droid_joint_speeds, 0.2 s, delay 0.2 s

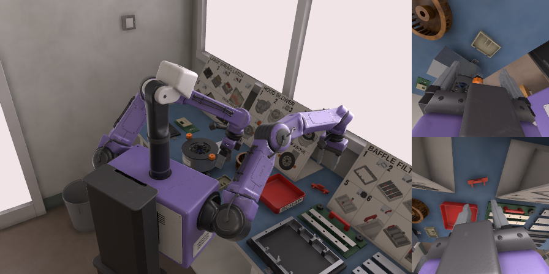R joints 129 -5 -34 56 59 -98 9, 617 -367 158, -1 0 -100, -8 -100 0, 48. L joints 146 -7 46 88 -1 -91 0, 438 -3 130, -3 24 -97, -99 -15 0, 94. Torso joints 614. Base. Camera -566 -551 983, 70 45 -55, 56 -83 4

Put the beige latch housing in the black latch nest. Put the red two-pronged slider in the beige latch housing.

[-0.22, 0.01, 0.04, 0.05, -0.08, 0.34, -0.14, 0.49, -0.13, -0.10, 0.03, 0.14, -0.43, 0.24, -0.37, 0.00, 0.000, 0.000, 0.000, 0.00]
